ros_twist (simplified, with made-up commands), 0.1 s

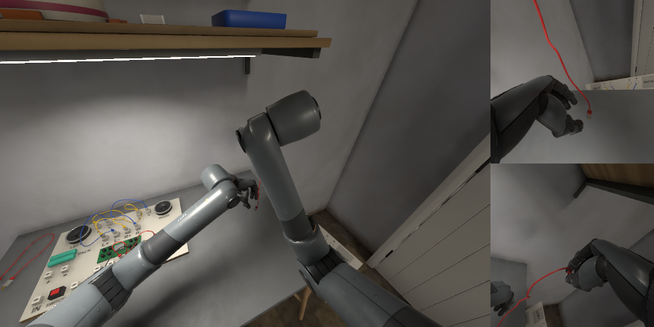R 572 -96 1229, 37 -10 -92, 92 -12 38, 0, tips 16 42 123, 24 57 124, 6 48 121, -14 43 57. L 574 -23 971, -5 -23 -97, -87 49 -7, 32, tips 17 -22 124, 26 -71 125, 6 -70 124, -13 -40 67. Base. Head 0 36. Camera 138 0 1469, 81 0 -59, 0 -100 0

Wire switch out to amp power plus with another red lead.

right_twist: {linear: {x: 0.000, y: 0.000, z: 0.000}, angular: {x: 0.00, y: 0.00, z: 0.00}}
right_gripper: {position: 0.000}
right_thumb: {thumb_x: 0.000, thumb_y: 0.000, thumb_z: 0.000}
right_index: {index_x: 0.000, index_y: 0.000, index_z: 0.000}
right_middle: {middle_x: 0.000, middle_y: 0.000, middle_z: 0.000}
right_ring: {ring_x: 0.000, ring_y: 0.000, ring_z: 0.000}
left_twist: {linear: {x: -0.048, y: -0.028, z: -0.009}, angular: {x: 0.00, y: 0.00, z: 0.00}}
left_gripper: {position: 0.034}
left_thumb: {thumb_x: -0.005, thumb_y: -0.015, thumb_z: 0.000}
left_index: {index_x: 0.000, index_y: 0.000, index_z: 0.000}
left_middle: {middle_x: 0.000, middle_y: 0.000, middle_z: 0.000}
left_ring: {ring_x: 0.002, ring_y: -0.010, ring_z: -0.001}
cmd_vel: {linear: {x: 0.000, y: 0.000}, angular: {z: 0.00}}
head: {pan: 0.00, tilt: 0.00}
